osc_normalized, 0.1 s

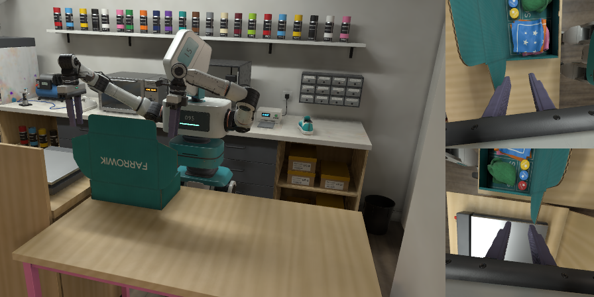R 466 -401 337, 0 5 -100, 100 2 0, 37. L 422 33 328, 5 -9 -99, -99 -12 -4, 39. Base. Camera 1747 619 747, -91 -25 -32, -28 96 4

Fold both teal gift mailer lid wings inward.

[0.046, 0.034, 0.000, -0.015, 0.006, -0.001, 0.42, 0.085, 0.022, 0.004, 0.027, 0.018, -0.022, 0.43, 0.000, 0.000, 0.000]
